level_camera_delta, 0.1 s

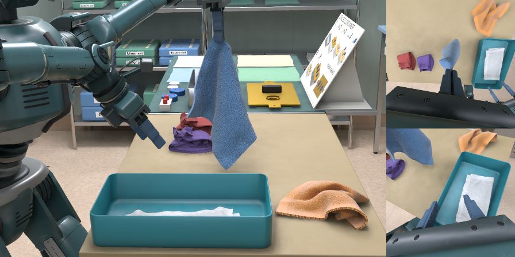R -98 399 1148, 49 82 29, 52 -2 -85, 61. L 56 236 1391, 5 100 -1, -23 0 -97, 4. Base. Camera 576, -1 32 95, 100 3 0

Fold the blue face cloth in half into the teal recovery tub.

L500500500500500500497 B500500500
